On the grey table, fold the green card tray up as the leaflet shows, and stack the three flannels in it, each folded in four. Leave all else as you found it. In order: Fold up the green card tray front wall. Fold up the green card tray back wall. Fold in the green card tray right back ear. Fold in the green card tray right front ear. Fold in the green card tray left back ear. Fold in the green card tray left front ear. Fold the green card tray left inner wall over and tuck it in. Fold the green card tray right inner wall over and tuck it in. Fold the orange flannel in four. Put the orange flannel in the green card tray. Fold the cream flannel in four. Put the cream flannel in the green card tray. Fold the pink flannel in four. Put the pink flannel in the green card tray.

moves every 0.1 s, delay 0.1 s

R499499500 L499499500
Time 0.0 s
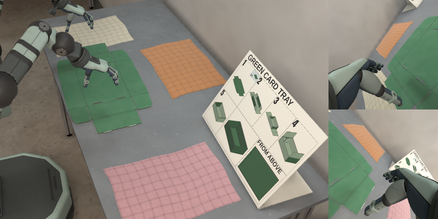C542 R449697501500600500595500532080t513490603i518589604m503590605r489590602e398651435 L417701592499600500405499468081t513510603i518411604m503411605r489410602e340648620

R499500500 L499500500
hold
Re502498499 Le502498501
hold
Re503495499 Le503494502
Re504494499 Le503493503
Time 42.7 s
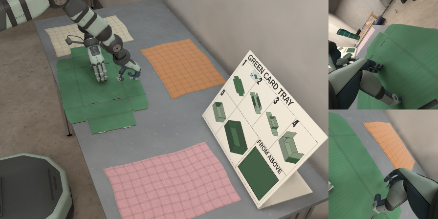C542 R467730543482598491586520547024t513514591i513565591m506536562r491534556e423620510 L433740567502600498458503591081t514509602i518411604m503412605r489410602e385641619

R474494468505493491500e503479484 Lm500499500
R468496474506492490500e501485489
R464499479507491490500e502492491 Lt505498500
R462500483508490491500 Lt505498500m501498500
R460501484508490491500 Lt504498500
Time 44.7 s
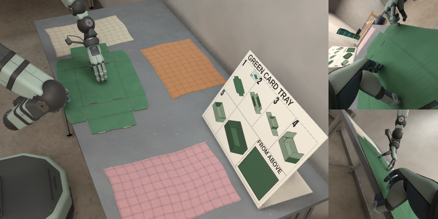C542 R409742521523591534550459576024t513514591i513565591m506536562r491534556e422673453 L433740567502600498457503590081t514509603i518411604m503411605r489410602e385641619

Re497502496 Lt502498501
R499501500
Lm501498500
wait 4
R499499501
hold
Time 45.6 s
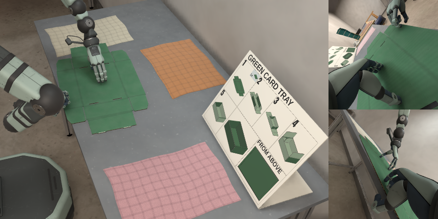C542 R409743521522591534550459576024t513514591i513565591m506536562r491534556e421673452 L433740567502600498457503590081t513509603i518411604m504410605r489410602e385641619

hold
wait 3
Lm501498499
hold
hold
hold
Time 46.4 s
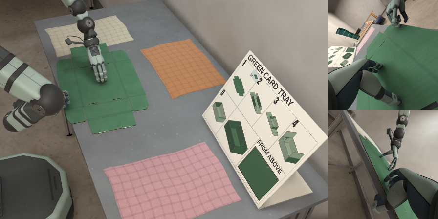C542 R408743521522591534550459576024t513514591i513565591m506536562r491534556e422673452 L433740567501600499457502590081t513509603i518411604m504409604r489410602e385641619

Lm500500501
hold
Lm500501501
Lm499501501
hold
hold
Lm499502501
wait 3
Lm500503501
hold
Lt504497500
hold
hold
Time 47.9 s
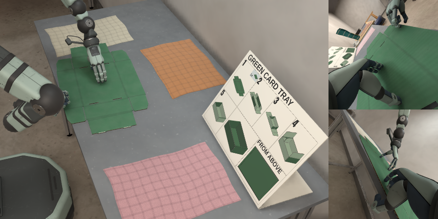C542 R408743521522591534550459576024t513514591i513565591m506536562r491534556e422673452 L433740567502600498458502591081t513509603i518411604m504409605r489410602e385641619

Lm499504501
R500500500
R501500501e499500497
R502500501e498500494 Lm500505501
R503500501e498499493
R503500501e498498494 Lm500505501
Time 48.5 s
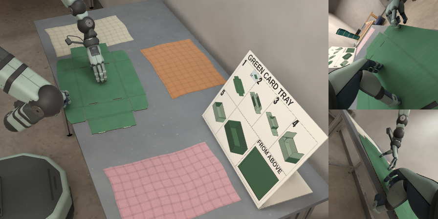C542 R409743521523591534550459576024t513514591i513565591m506536562r491534556e421673450 L433740567502600498458502591081t513509602i518411604m503409605r489410602e385641619

R503500501e498498494 Lt504497501m500506501
R502500501e498499495
R503500502e497500495 Lm499506501
R503500502e498499495
R503500501
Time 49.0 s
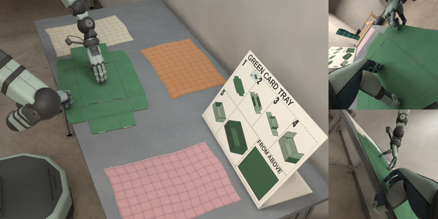C542 R411743522523591534550459576024t513514591i513565591m506536562r491534556e420673447 L433740567502600498458503591081t513510602i518411604m503410605r489410602e385641619

R503500501
R503500502 Lm500506502
R503500502
R503500501
R503499501 Lt505497501
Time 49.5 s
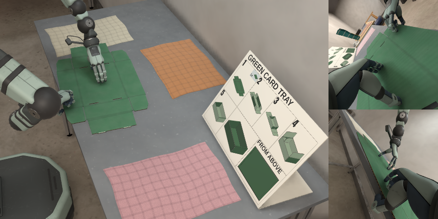C542 R413743523522591534550459576024t513514591i513565591m506536562r491534556e421671447 L433740567502600498458503591081t513510602i518411604m503410605r489410602e385641619

R502499501
R502500502 Lm500507501
R503500502
hold
R501499501
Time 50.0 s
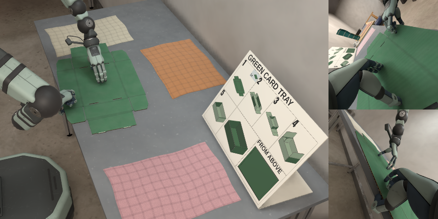C542 R414743523522591534550459576025t513513591i513565591m506536562r491534556e421671447 L433740567502600498458503591081t513510602i518411604m503410605r489410602e385641619

hold
hold
R499500501 L495509503
hold
Rt499500499
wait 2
Rt501500500
hold
R500499500
R500497500500501500500t499500500
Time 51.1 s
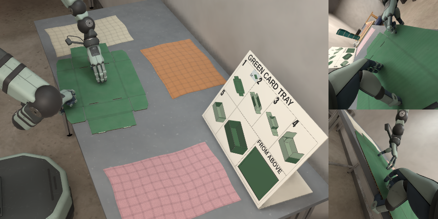C542 R415743523522591534550459576025t514513590i513565591m506536562r491534556e421670447 L433740567502600498458503591081t513510603i518411604m504410605r489410602e385641619

R500496501t500501500
R499496501
R500495501 Lm499507502
R500494501t499500500
R501494501
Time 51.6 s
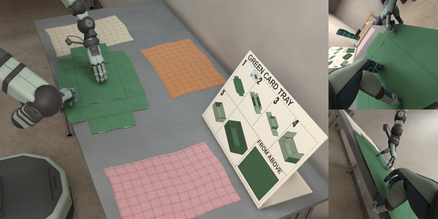C542 R415741523523591534551459576025t514513591i513565591m506536562r491534556e422669446 L433740567502600498458503591081t513510603i518411604m503410605r489410602e385641619

R502494501t499501500 Lm499507501
R504493502 Lt504497500
R505491503t499502499
R506490504499500500500t498503498
R505489503497500501500t498503498
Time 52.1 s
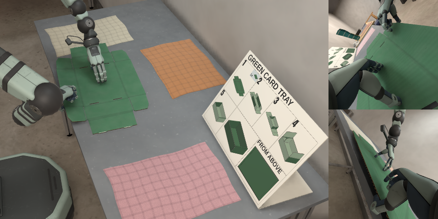C542 R416737524523591534551460576027t514511591i513565591m506536562r491534556e423666446 L433740567502600498458503591081t513510602i518411604m502410605r489410602e385641619

R505488504497500502500t498504498 Lm501507501
R506487504496500503500t499504498
R506488504496500503500
R507488505496500502500t500503498
R506490505497500502500 Lm502507502
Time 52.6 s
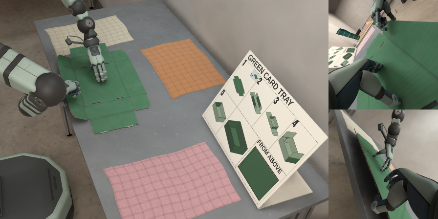C542 R419732525519594528552467579025t514513590i513565591m506536562r491534556e427657446 L433740567502600498457503590081t513510602i518411604m502410605r489410602e385641619

R506491504497500502500
R505494503
R503495503498500501500 Lt504497501
R501497502t500502499 Lm502508501
hold
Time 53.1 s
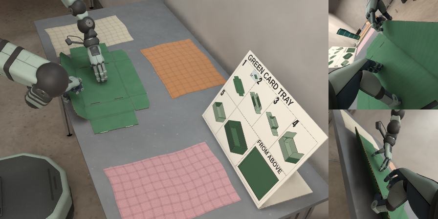C542 R421730525517596524553471580024t514514590i513565591m506536562r491534556e429651447 L433740567502600498457503590081t513510602i518411604m503410605r489410602e385641619

hold
Rt501501499 Lt503496501m502507501
hold
hold
Rt501501499
hold
Rt501500499
hold
Lm502506502
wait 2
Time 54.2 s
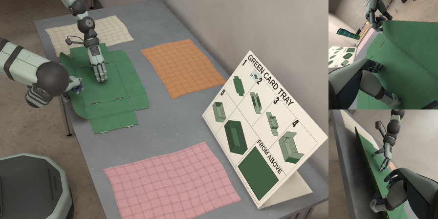C542 R421730525517596524553471580025t517513590i513565591m506536562r491534556e429651447 L433740567502600498457503590081t513510602i518411604m504411605r489410602e385641619

Lt502497500
Rt500500499
hold
hold
hold
Lm501506501
hold
Lt502497501
hold
hold
hold
Lm502505501
hold
hold
Lt502497500
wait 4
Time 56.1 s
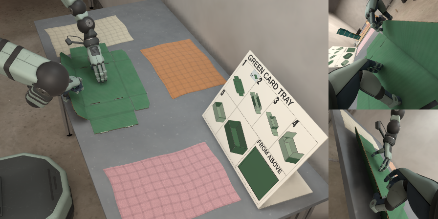C542 R421730525517596524553471580025t517513590i513565591m506536562r491534556e429651447 L433740567502600498457503590081t513510602i518411604m503410605r489410602e385641619

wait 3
Rt500499500 Lt502496501
hold
hold
Rt499501499
hold
Lm501506501
hold
R500499501t500502499
hold
Lt503497501
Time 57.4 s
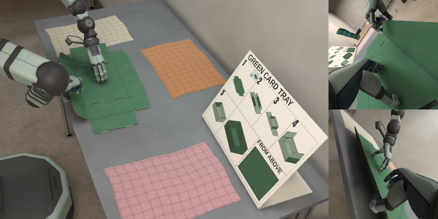C542 R421730525517596524553471580026t517513590i513565591m506536562r491534556e429651447 L433740567502600498457503590081t513509602i518411604m503410605r489410602e385641619

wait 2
Rt499501499 L494511502
L494513502
L494514502
L494515502
Lt503496500m502504502
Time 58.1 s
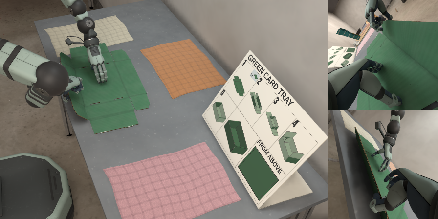C542 R421730525517596524553470580025t517513590i513565591m506536562r491534556e429651447 L433740567502600498457503590081t513511602i518411604m503411605r489410602e385641619

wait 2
Lt502496501m501504502
hold
R501499501 Lt502495501
R502498502499500501500 Lm500503502
R505497504
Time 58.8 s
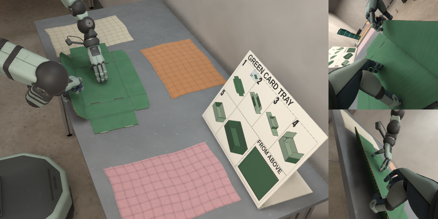C542 R421730525516596524553471580025t517513590i513565591m506536562r491534556e429650448 L434740567503600498457503590081t514511602i518411604m504411605r489410602e385641619

R507496506498500502500 Lt502494502
R509495508497500502500 Lm500503502
R512494509496500502500 L494516502
R514494509496500503500t499502499 Lm501502501
R515495510495501503500 Lm501501501
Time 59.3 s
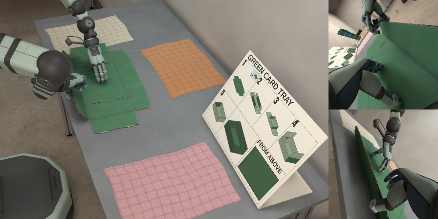C542 R425728528513597520553476581025t517513590i513565591m506536562r491534556e432641452 L433740566503600497457504590081t513511602i518411604m503412606r489410602e385641619

R515497509496501502500
R514497509497500501500 Lm500500501
R513498508498500501500 L493515502m500500501
R512499507
R511500506 L494515502
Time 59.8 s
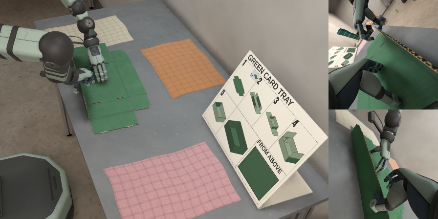C542 R431727532510598515554482582025t517513590i513565591m506536562r491534556e434634458 L433740567503600498457503590081t513510602i518411604m503411605r489410602e385641619

R509501506t499501500 Lt503495501m501500501
R507501505
R506502503
Lt503496500m500500501
Rt498501499
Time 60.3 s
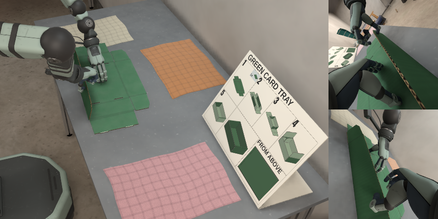C542 R434727534510598515554483582025t517513590i513565591m506536562r491534556e434634460 L433740567502600498457503590081t513510602i518411604m504411605r489410602e385641619

Lm500500501
Rt497501499 Lm500500501
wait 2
R501500499
R499500498 Lt503496501
R496499497
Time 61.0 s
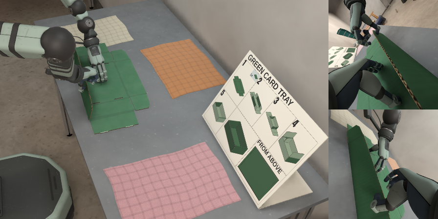C542 R433727534510598515554483582025t516513590i513565591m506536562r491534556e434634460 L433740567502600498457503590081t513510602i518411604m503410605r489410602e385641619

R493500496t499500500 Lm500500501
R491500496
R490501495
R489502496501500499500t500501500
R490503496502500498500t500501500
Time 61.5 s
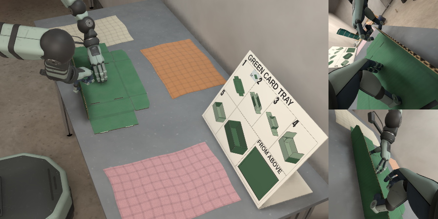C542 R428727532510598515554482582025t516513590i513565591m506536562r491534556e434635458 L433740567502600498457503590081t513510602i518411604m503410605r489410602e385641619

R491503496503500498500
R493502497t500500499
R495502498502500499500t500499500
R497502499
hold
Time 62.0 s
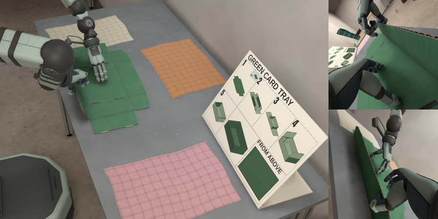C542 R425728531513597519554477581025t517513590i513565591m506536562r491534556e433641455 L433740567502600498457503590081t513510602i518411604m503410605r489410602e385641619

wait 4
R501501500
hold
Rt500501500
hold
hold
R501500500
R502500500t499500500
R505500500499500501500
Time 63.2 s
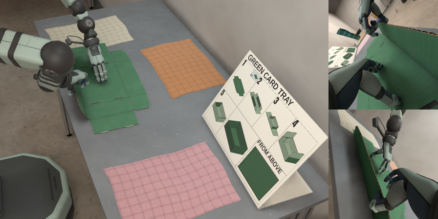C542 R425728531513597519554477581025t517513590i513565591m506536562r491534556e433641455 L433740567502600498457503590081t513510602i518411604m503410605r489410602e385641619

R508500502498500502500t498500500
R512499504496500502500
R516499505496500502500
R518499505496500502500t498501500
R518501505497500502500
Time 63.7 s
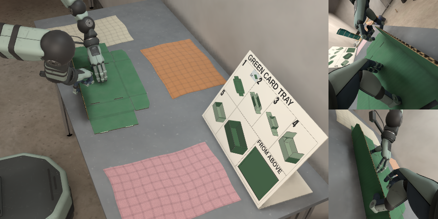C542 R430728532509599513555484582026t517512590i513565591m506536562r491534556e434634460 L433740567502600498457503590081t513510602i518411604m503410605r489410602e385641619

R518503506497500502500t497501500 Lt503496501
R517505506497500502500
R517507506498500502500t496502499
R516508505498500501500e501503506
R514509504498500501500t496502499
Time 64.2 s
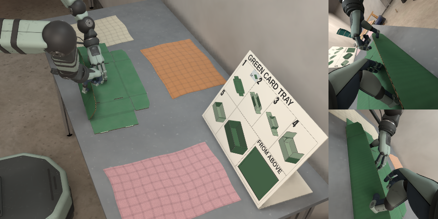C542 R438730535506599508555490583026t516513590i513565591m506536562r491534556e434632464 L433740567502600498457503590081t513510602i518411604m503410605r489410602e385641619

R512509504498500501500
R509509503498500501500
R509509503
R509510502 Lm501500501
R508510502500500500500t497503499
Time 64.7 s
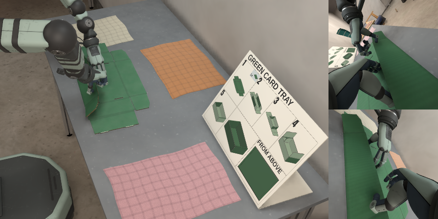C542 R441732535504600506555493583026t517512590i513565591m506536562r491534556e435633467 L433740567503600498457503590081t512509602i518411604m502410605r489410602e385641619

L495516501t504497501
Lm502500501
hold
Rt496503499
Lt504497500
Rt496504500 L495516502m503499500
hold
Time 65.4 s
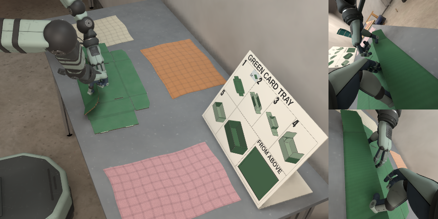C542 R441733535503600505555494583026t517512590i513565591m506536562r491534556e435633467 L433740567503600498457503590081t512510602i518411604m502410605r489410602e385641619

hold
R505507502t496504499 Lt504497501
R504505501
R503502501 Lm503500501
R500497500502500498500t495504499 Lt504496501
R496493499503500497500 Lt503496501
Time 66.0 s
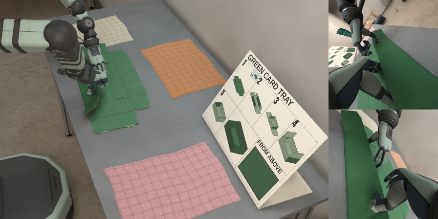C542 R441733535503600505555494583025t517513590i513565591m506536562r491534556e435632467 L433740567503600498457502590081t514510602i518411604m504410605r489410602e385641619

R491491497503500497500
R487491495503500498500 Lm501501502
R485492495503500498500t498500501 Lm500501502
R485494495503500498500t499499501 L493515501
R484497494t499498501e498507489
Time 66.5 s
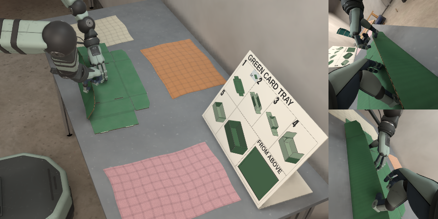C542 R435728534508599511555487582022t512516589i513565591m506536562r491534556e434632462 L434740567503600498457503590081t514509602i518411604m505410605r489410602e385641619

R485499494502500499500t500498501 Lm500501501
R486500495503499498500
R488501496503499498500 Lt502497501
R490502497503500498500 Lm500500501
R492502497t501499500
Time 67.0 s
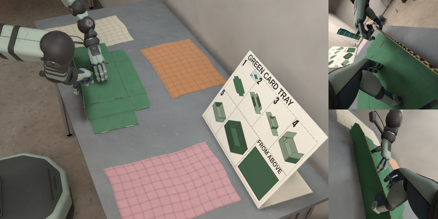C542 R428727531511598516554481582024t512514591i513565591m506536562r491534556e433637457 L433740567503600498457503590081t514510602i518411604m504411606r489410602e385641619

R495502498502500499500 Lm500500501
Lt502497500
R499501500
Lt502497500
Lm499500500
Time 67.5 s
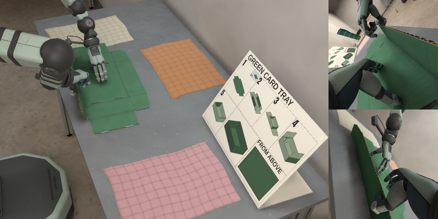C542 R426728531512598518554478581025t513513591i513565591m506536562r491534556e433640455 L433740567503600498457503590081t514510602i518411604m504411606r489410602e385641619

Lt502496501
hold
Lm500500501
hold
hold
Lt502496501
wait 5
Lm501500501
hold
hold
Lt502496501
hold
hold
hold
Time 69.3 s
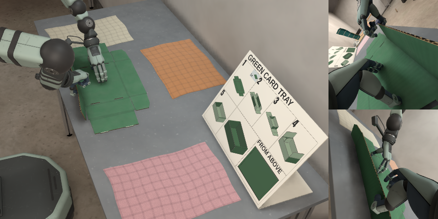C542 R426728531512598518554478581025t513513591i513565591m506536562r491534556e433640455 L433740567502600498457503590081t514510602i518411604m504410605r489410602e385641619

hold
hold
Lm500499502
Lt502497501
Lt502497500
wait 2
Lm500499500
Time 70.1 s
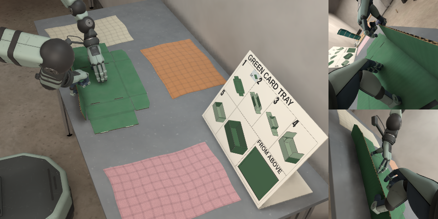C542 R426728531512598518554478581025t513513591i513565591m506536562r491534556e433640455 L433740567503600497457504590081t514510602i518411604m503410606r489410602e385641619

hold
hold
Lt502496501
hold
hold
hold
Lt503496501
hold
hold
Lm500500501
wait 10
Lt502497501
hold
hold
hold
hold
hold
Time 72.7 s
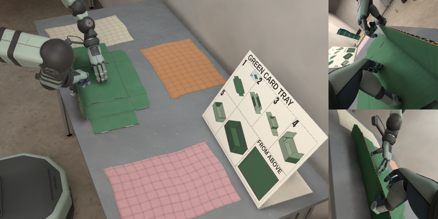C542 R426728531512598518554478581025t513513591i513565591m506536562r491534556e433640455 L433740567502600498457503590081t513510602i518411604m503411605r489410602e385641619

hold
Lm500499500
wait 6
Lt503497500
Lm501499501
hold
hold
hold
hold
Lt502497501m500500502
hold
Lt502496501
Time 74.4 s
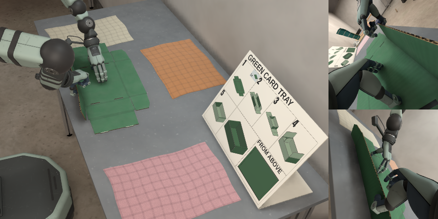C542 R426728531512598518554478581025t513513591i513565591m506536562r491534556e433640455 L433740567502600498457503590081t514510602i518411604m504410605r489410602e385641619

Le496515502
Le492522506
Le490526507
Le488528507
Le487529506
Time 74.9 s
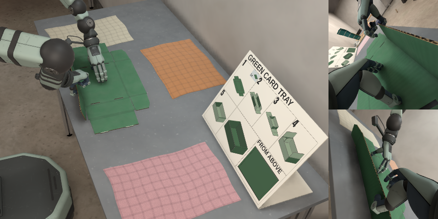C542 R426728531512598518554478581025t513513591i513565591m506536562r491534556e433640456 L433740567503600498457503590081t514510602i518411604m504410606r489410602e381647623

Lm500499500e488529504
Lt502497501e488530502
Le489530500
Lm500499500e488530499
Le488529498
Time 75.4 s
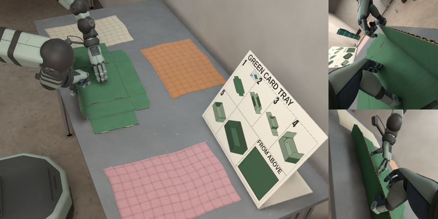C542 R426728531512598518554478581025t513513591i513565591m506536562r491534556e433640455 L433740567502600498457503590081t514510602i518411604m503411605r489410602e375658625

Le488529496
Le487528495
Le488528493
Lt502497500e489527492
Le489527490
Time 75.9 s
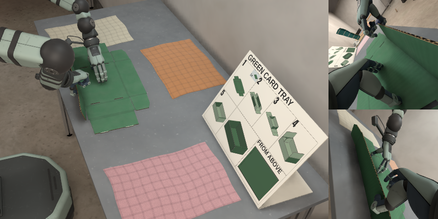C542 R426728531512598518554478581025t513513591i513565591m506536562r491534556e433640455 L433740567502600498457502590081t514510602i518411604m503410605r489410602e371670623

R500500500 Lt500489504i500502501m500503501r500503500e490524490
R500499500 L494513501t499486503i500506501m500507501r500506500
R499496500 L494509502t499483502i500509501m500511500r500509500
R499493500 L494503502i500510500m501513500r500510500
R498490500 L495495501t500483501i500510500m501514501r500511500
